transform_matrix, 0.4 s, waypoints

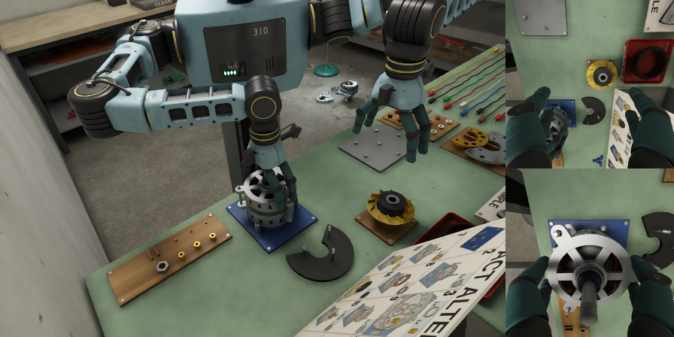R 386 3 100, 0 0 -100, 87 49 0, 109, tips 18 -63 131, 19 63 131, -19 63 131, -19 -63 131. L 423 241 220, 0 0 -100, 87 49 0, 108, tips 19 62 132, 19 -62 131, -19 -62 131, -19 63 131. Base. Camera 917 -51 611, -76 3 -65, 11 99 -9
right matrix: -0.493 0.870 0.001 0.386 0.870 0.493 0.001 0.003 0.001 0.001 -1.000 0.100; gripper: 0.109; thumb: 0.018 -0.063 0.131; index: 0.019 0.063 0.131; middle: -0.019 0.063 0.131; ring: -0.019 -0.063 0.131
left matrix: -0.488 0.873 -0.002 0.423 0.873 0.488 0.004 0.241 0.004 0.000 -1.000 0.220; gripper: 0.108; thumb: 0.019 0.062 0.132; index: 0.019 -0.062 0.131; middle: -0.019 -0.062 0.131; ring: -0.019 0.063 0.131
base: 0.000 0.000 0.000

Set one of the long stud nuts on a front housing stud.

right matrix: -0.493 0.870 0.000 0.386 0.870 0.493 0.001 0.002 0.001 0.001 -1.000 0.109; gripper: 0.112; thumb: 0.018 -0.064 0.131; index: 0.019 0.064 0.132; middle: -0.019 0.064 0.131
left matrix: -0.488 0.873 -0.002 0.423 0.873 0.488 0.003 0.241 0.004 0.000 -1.000 0.220; gripper: 0.109; thumb: 0.019 0.062 0.131; index: 0.019 -0.063 0.131; middle: -0.019 -0.063 0.132; ring: -0.019 0.063 0.132
